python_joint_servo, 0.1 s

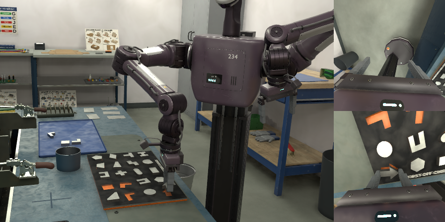R joints 91 20 -112 87 -68 2 35, 487 -76 42, 0 0 -100, -84 -54 0, 51. L joints 164 46 -142 141 -73 49 -153, 267 236 281, -25 8 -96, 64 -73 -23, 110. Torso joints 686. Base. Camera 1620 348 621, -90 -35 -26, -37 93 4
right.servo_j([1.591, 0.351, -1.963, 1.527, -1.184, 0.034, 0.603])
right.gripper.move(0.051)
left.servo_j([2.868, 0.811, -2.470, 2.465, -1.266, 0.860, -2.678])
left.gripper.move(0.110)
torso.move(0.686)
base.move(0.000, 0.000, 0.000)

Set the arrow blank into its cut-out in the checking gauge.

right.servo_j([1.580, 0.347, -1.968, 1.518, -1.176, 0.027, 0.600])
right.gripper.move(0.042)
